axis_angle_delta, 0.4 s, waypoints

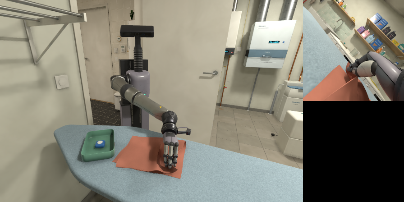R 778 -80 909, 54 -26 -80, 72 -35 60, 0, tips 10 41 103, 17 36 103, 2 44 107, -11 38 102. Camera 1124 -288 1279, -88 33 -33, 34 94 1

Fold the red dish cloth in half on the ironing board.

position: 0.1 -0.6 -0.1; rotation: -0.39 0.14 -0.91 0.2; thumb: 0.6 2.6 -1.6; index: -0.2 -1.4 -0.8; middle: 0.3 -1.4 -0.8; ring: 0.0 0.0 0.0
